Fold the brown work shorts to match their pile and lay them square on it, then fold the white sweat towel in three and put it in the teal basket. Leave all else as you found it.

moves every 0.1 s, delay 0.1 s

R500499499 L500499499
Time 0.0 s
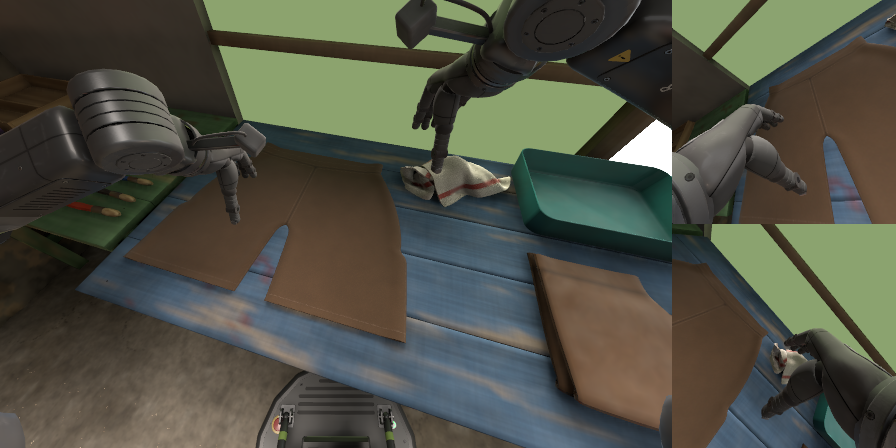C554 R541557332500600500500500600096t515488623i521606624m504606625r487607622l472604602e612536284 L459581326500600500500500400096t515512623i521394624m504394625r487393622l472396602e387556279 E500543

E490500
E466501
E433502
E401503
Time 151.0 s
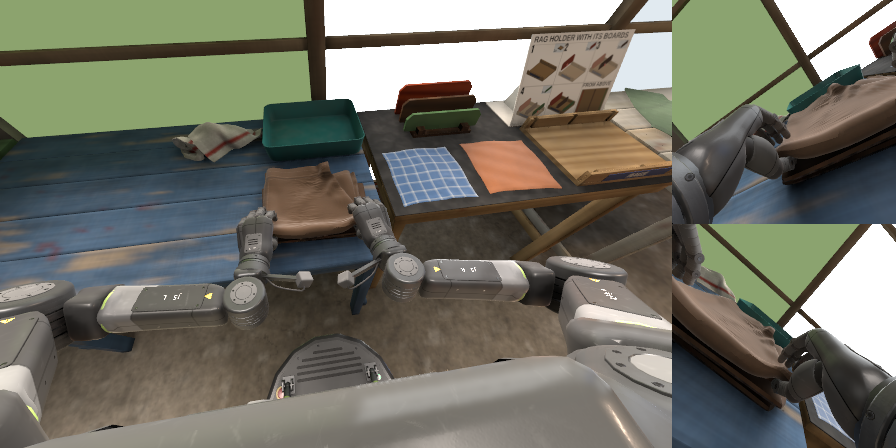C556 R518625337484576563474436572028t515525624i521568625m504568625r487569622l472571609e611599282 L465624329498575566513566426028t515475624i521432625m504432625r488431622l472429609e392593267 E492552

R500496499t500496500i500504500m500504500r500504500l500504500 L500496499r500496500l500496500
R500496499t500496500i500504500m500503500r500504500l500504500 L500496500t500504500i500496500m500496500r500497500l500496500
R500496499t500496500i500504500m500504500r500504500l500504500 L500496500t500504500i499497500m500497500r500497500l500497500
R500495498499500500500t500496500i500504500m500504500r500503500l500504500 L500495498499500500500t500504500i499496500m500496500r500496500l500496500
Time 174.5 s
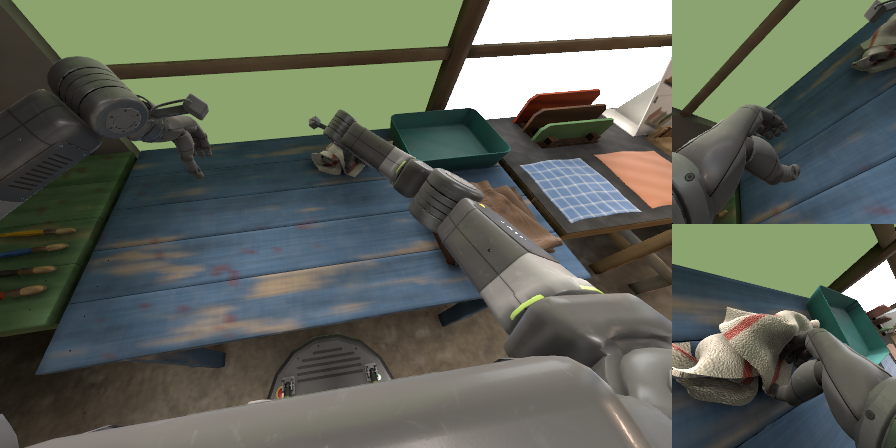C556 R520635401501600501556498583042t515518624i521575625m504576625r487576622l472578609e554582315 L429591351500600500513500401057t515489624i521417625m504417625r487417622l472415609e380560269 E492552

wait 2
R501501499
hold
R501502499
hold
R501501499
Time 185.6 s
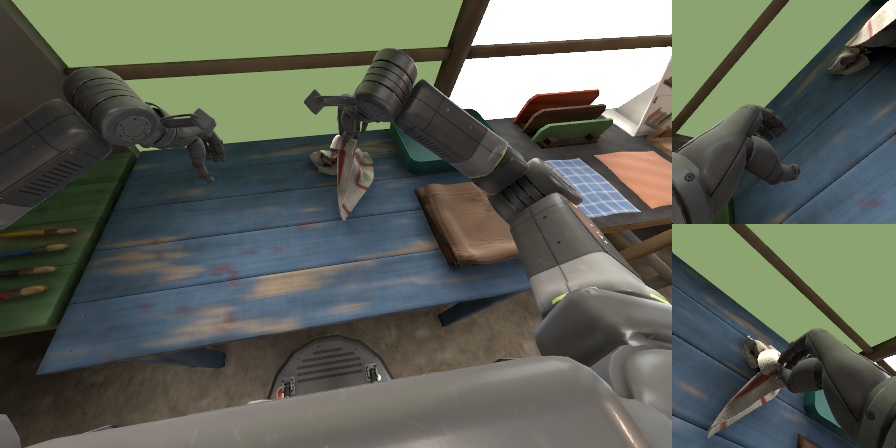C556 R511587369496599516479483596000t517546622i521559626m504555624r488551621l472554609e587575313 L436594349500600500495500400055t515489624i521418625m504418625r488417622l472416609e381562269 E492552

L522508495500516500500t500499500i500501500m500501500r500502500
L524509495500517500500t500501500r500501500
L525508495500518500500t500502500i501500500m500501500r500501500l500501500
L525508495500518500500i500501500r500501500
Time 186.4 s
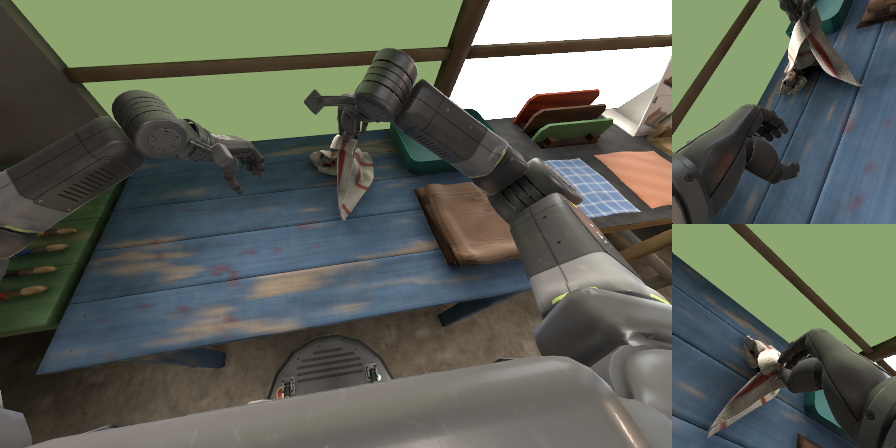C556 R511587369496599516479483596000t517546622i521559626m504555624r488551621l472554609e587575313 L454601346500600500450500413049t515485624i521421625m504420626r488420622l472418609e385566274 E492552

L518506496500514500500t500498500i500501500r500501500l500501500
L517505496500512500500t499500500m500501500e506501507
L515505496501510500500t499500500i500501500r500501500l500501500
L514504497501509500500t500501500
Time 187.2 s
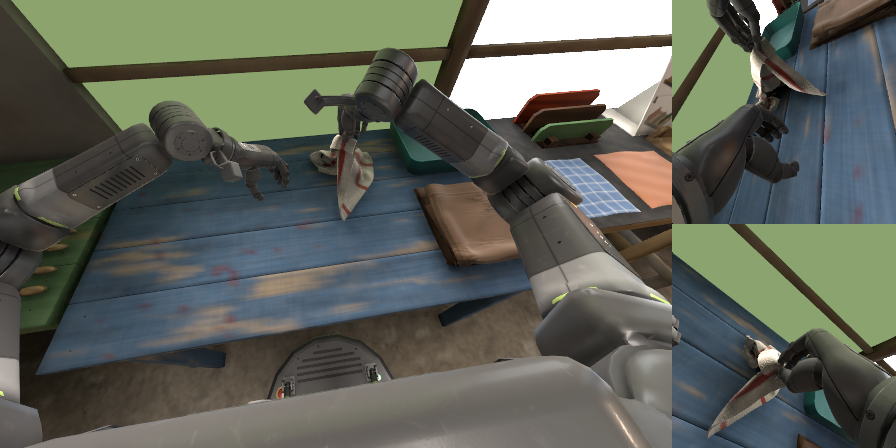C556 R511587369496599516479483596000t517546622i521559626m504555624r488551621l472554609e587575313 L466606344500600500427500432047t515484624i521422625m504422626r488421622l472420609e389568278 E492552

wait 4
L499499499
hold
hold
hold
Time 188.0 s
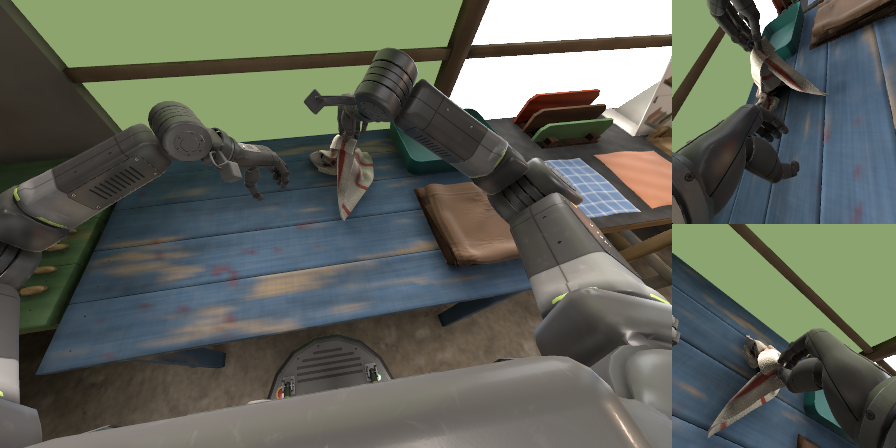C556 R511587369496599516479483596000t517546622i521559626m504555624r488551621l472554609e587575313 L465606344500600500427500432047t515484624i521422625m504422626r488421622l472420609e389569278 E492552

R500493500500497500500 L499497500500499499500
R500488500500495501500 L497495500500497498500
R500485501500494502500 L496493501500496497500
R499486500500494502500 L497493500499496497500
R499485501501494502500 L497492500499497497500
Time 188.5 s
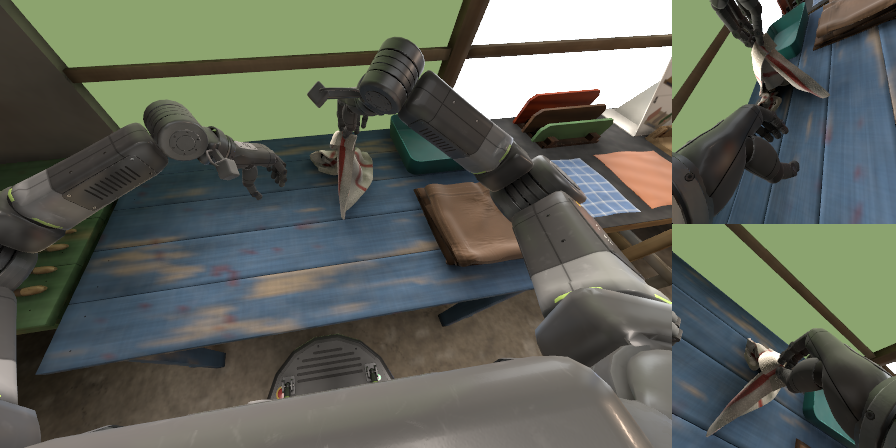C556 R510583369494599516474483595000t517546622i521559626m504555624r488551621l472554609e587573313 L464604345502600500429501429047t515484624i521422625m504422626r488421622l472420609e388568277 E492552

R499485501501493502500 L497492501499496498500
R500484501500493503500 L496492501499496498500
R500483501500493503500 L496492501499495497500
R499483501500492503500 L496491501500495496500
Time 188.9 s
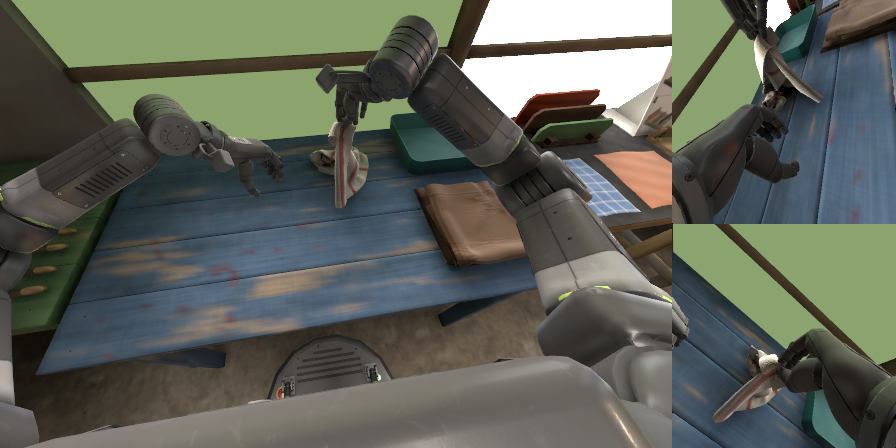C556 R510578370489598515466482592000t517546622i521559626m504555624r488551621l472554609e588572313 L463602345506600498433503426047t515484624i521422625m504422626r488421622l472420609e387568276 E492552

R499481501500492503500 L496491501500495496500
R499480501500491503500 L495491500499495497500
R499479501501491503500 L495490500499495497500t500501500l500499500
R499479501501490503500 L495489501499494496500
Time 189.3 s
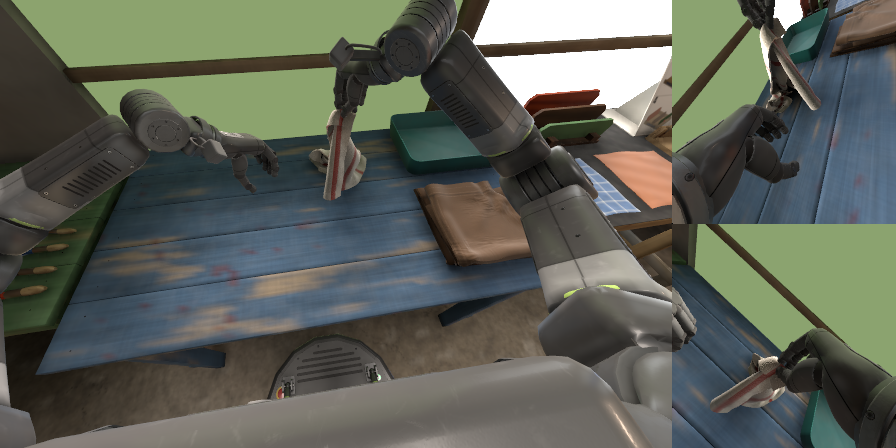C556 R509571370484598514456480588000t517546622i521560626m504555624r488551621l472554609e589569314 L461599346511599498439505421047t515484624i521422625m504422626r488421622l472420609e386567275 E492552

R499477501500490503500 L494489501499494496500
R499475501500490503500l500499500 L494489501499493495500
R499475500500489503500 L494488501499493495500i500499500m500499500r500499500
R499475500501489504500 L494488502499493495500
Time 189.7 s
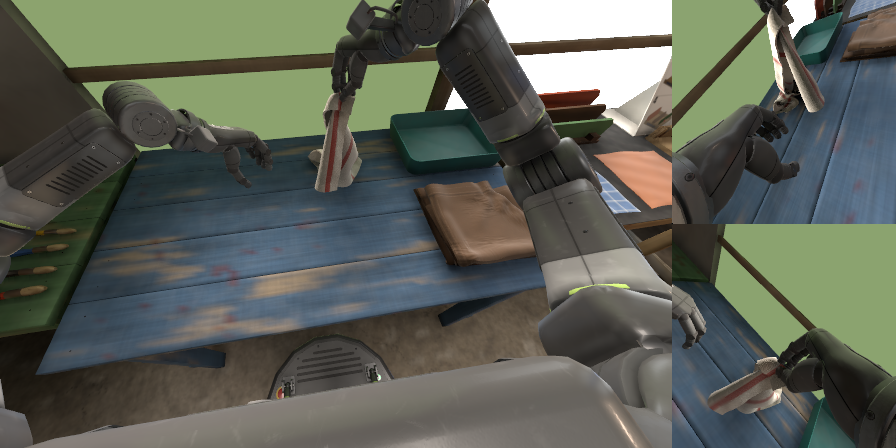C556 R508562371478597511445478581000t517546622i521560626m504555624r488551621l472553609e588566315 L459595347517599498446507416048t515485624i521422625m504422626r488421622l472419609e384566273 E492552

R499474500501488504500 L494488502499493496500
R499474500500488504500 L493488502499493496500
R499473499500488504500 L493487501499493495500
R500473499501489504500 L493487501499493495500
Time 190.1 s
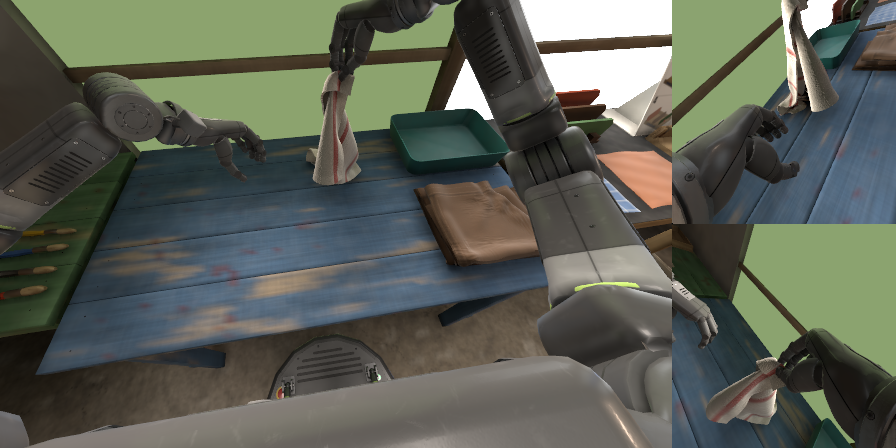C556 R507551372471595507433474570000t517546622i521560626m504555624r488551621l472553609e585561316 L456590348524597498456509411049t515485624i521421625m504421626r488421622l472419609e382565271 E492552

R500472499502489504500 L494487501499493495500
R499473499503489505500 L494488501499493495500
R499473499503489505500 L494488501498493495500t500501500i500499500r500499500l500499500
R500475499502489505500 L494488501498493495500
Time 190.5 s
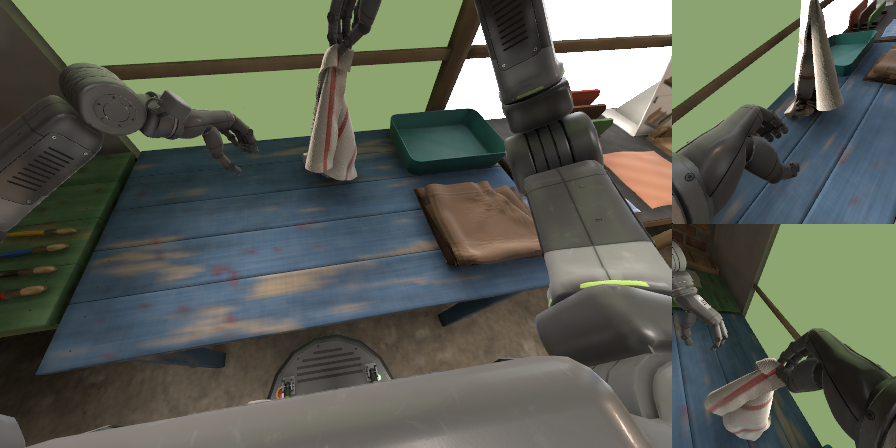C556 R507541372465594505426469559000t517546622i520560626m504555624r488551621l472553609e583557317 L454585349531595499465511407049t515485624i521421625m504421626r488421622l472419609e381565269 E492552

R500474498502489504500 L494488502499493495500
R500476498502490504500 L494489501499493496500e496494496
R500475498503490504500 L495489501499494496500m500499500
R500477499502491504500 L495489501499494496500
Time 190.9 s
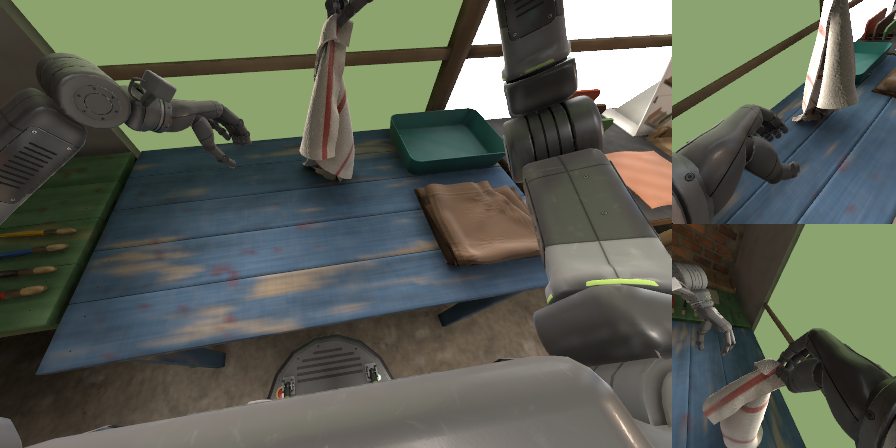C556 R506531371459591502420463546000t517546622i520560626m504555624r488551621l472553609e579552319 L452581350537593501475511404050t515486624i521420625m504421626r488420622l472418609e380563268 E492552

R500477498502491504500 L496489501499494496500
R500479498502491504500 L495490501499494496500
R500480498502492503500 L496491500499495497500t500501500
R500481498502492503500 L496492500500495497500
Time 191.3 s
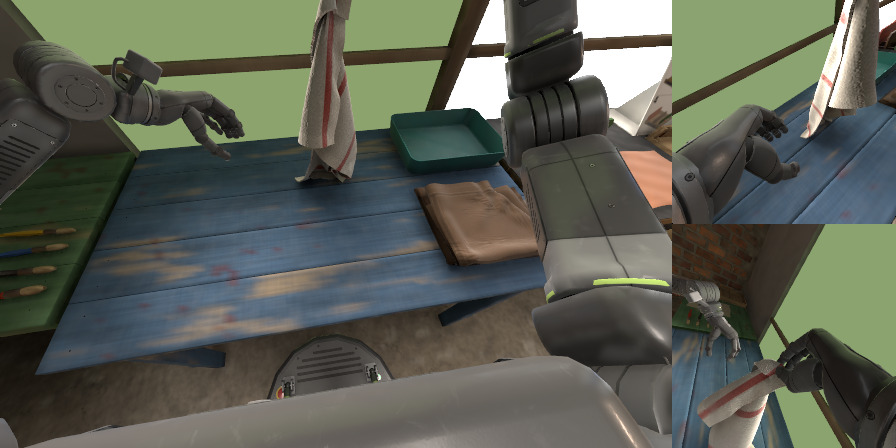C556 R506522371454589499416457533000t517546622i520560626m504555624r488551621l472553609e574545319 L450577351543590503485510402050t515486624i521420625m504420626r488420622l472418609e379561266 E492552

R500482498502493503500 L496492500500495497500
R501483498501493503500 L496492500499496497500
R501483499501494503500 L497492500499496497500
R501485498501494502500 L498492501499496497500
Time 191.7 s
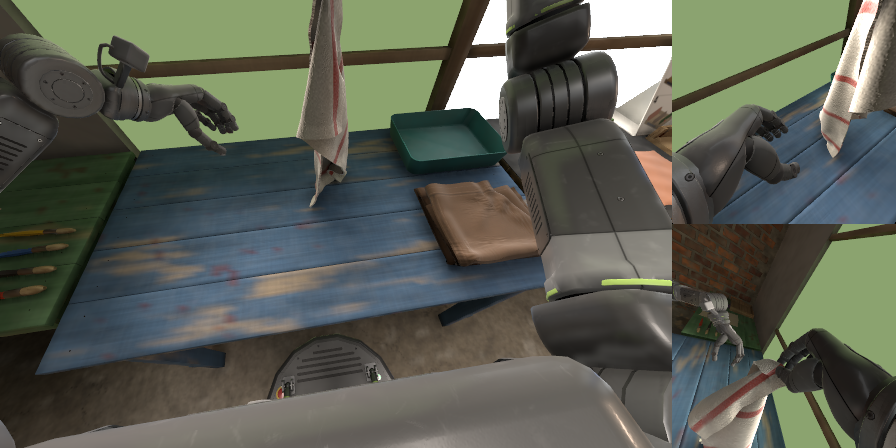C556 R505516371451587496415453525000t517546622i520560626m504554624r488551621l472553609e571540319 L448574351546589504491510401051t515486624i521420625m504420626r488420622l472418609e378561266 E492552

R501485498502494502500 L498493500500496498500i500499500r500499500
R501485498501494502500 L498493500500496498500
R500486498501495503500 L497494500500497498500
R500491498501497502500
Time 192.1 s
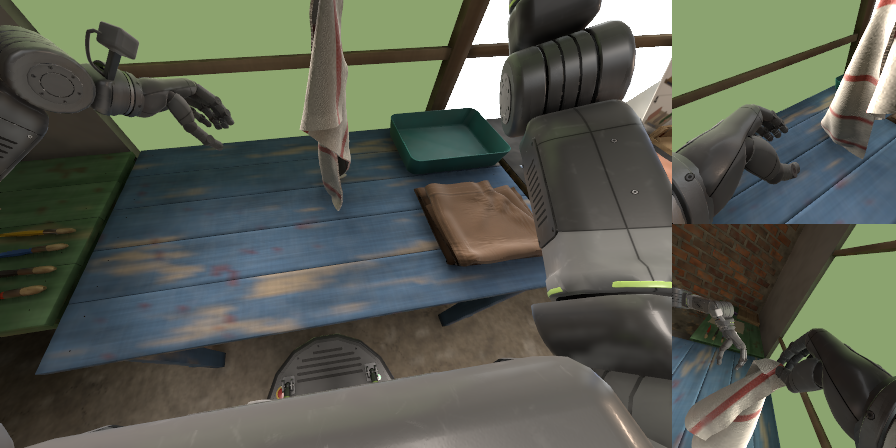C556 R505510370449586493415451517000t518546622i520560626m504554624r488551621l472553609e567533319 L447572352548587507497509400051t515486624i521420625m504420626r488419622l472418609e378560265 E492552

R501496498 L500497499
hold
hold
hold
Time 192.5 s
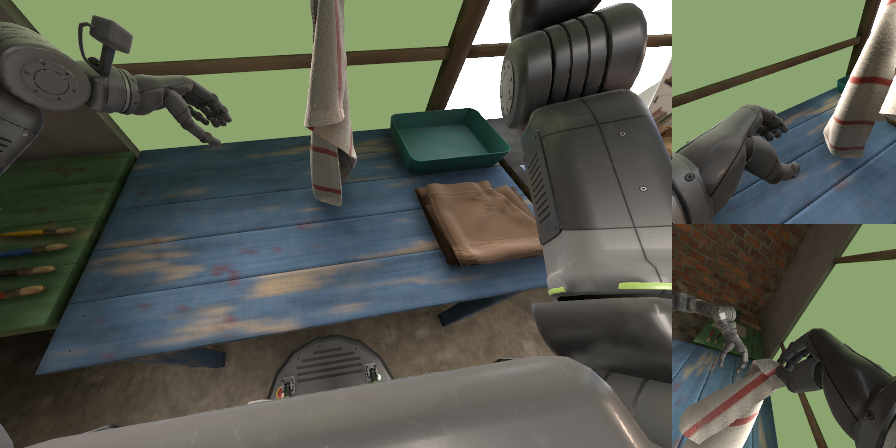C556 R505508370448585493415449514000t518546622i520560626m504554624r488551621l472553609e565531318 L446571352550587507498509400051t515486624i521420625m504420626r488419622l472418609e378560265 E492552

L501499499
hold
hold
hold
